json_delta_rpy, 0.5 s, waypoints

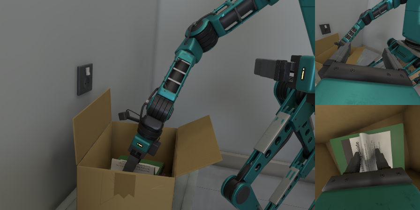R 496 -297 398, 24 -25 -94, -72 -70 0, 45. L 390 65 756, -39 -92 -7, -92 39 2, 94. Camera 857 366 811, -53 -80 -27, -85 53 9

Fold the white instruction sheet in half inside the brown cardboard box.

{"right": {"position": {"x": -1.7, "y": 1.1, "z": 18.0}, "rotation": {"roll": 0.3, "pitch": 0.1, "yaw": 0.1}, "grip": 0.26}, "left": {"position": {"x": 0.5, "y": -0.3, "z": -0.2}}}
